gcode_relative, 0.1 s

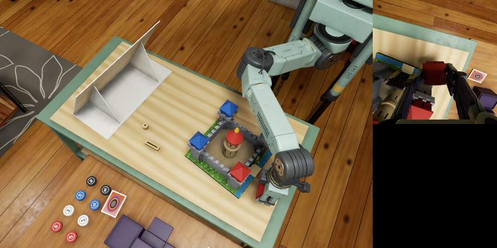R 804 107 130, 1 -1 -100, 93 36 1, 48. Base. Camera 1131 49 985, -38 -29 -88, -61 79 0

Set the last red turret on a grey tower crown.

G91 G1 X-19.2 Y-6.3 Z12.1 A-0.1 B0.0 C-2.4 S37.7
